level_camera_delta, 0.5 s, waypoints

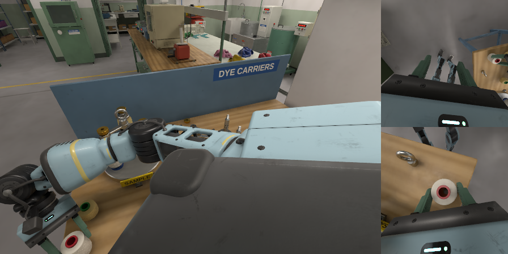R -309 521 164, 39 87 -31, -62 0 -79, 58. L -386 261 -190, 0 100 0, 11 1 99, 64. Base. Head -66 38. Camera 578, 0 61 79, 100 0 0

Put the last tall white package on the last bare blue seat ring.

R502496500500501500492 L500500500 B500500500
